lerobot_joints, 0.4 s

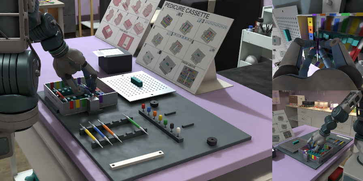R joints 52 -115 7 138 30 17 -86, 449 84 55, 53 1 -85, -61 70 -38, 19, tips 0 -20 157, 19 0 158, 0 19 157, -19 0 158. Torso joints 553. Base. Camera -19 -1006 544, 48 79 -39, 86 -51 2
{"j1.pos": 51.8, "j2.pos": -115.4, "j3.pos": 6.6, "j4.pos": 137.9, "j5.pos": 29.7, "j6.pos": 17.0, "j7.pos": -85.7, "grip.pos": 12, "thumb_x.pos": 0.0, "thumb_y.pos": -19.5, "thumb_z.pos": 157.4, "index_x.pos": 19.1, "index_y.pos": 0.0, "index_z.pos": 157.7, "middle_x.pos": 0.0, "middle_y.pos": 18.7, "middle_z.pos": 157.3, "ring_x.pos": -19.2, "ring_y.pos": 0.0, "ring_z.pos": 157.7, "t1.pos": 552.5, "forward.pos": 0.0, "left.pos": 0.0, "turn_left.pos": 0.0}

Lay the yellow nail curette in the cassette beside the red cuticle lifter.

{"j1.pos": 51.5, "j2.pos": -117.6, "j3.pos": 1.0, "j4.pos": 135.4, "j5.pos": 33.7, "j6.pos": 28.4, "j7.pos": -82.5, "grip.pos": 12, "thumb_x.pos": 0.0, "thumb_y.pos": -19.8, "thumb_z.pos": 157.5, "index_x.pos": 19.0, "index_y.pos": 0.0, "index_z.pos": 157.8, "middle_x.pos": 0.0, "middle_y.pos": 19.6, "middle_z.pos": 157.1, "ring_x.pos": -18.9, "ring_y.pos": 0.0, "ring_z.pos": 157.6, "t1.pos": 552.5, "forward.pos": 0.1, "left.pos": 0.0, "turn_left.pos": 0.0}
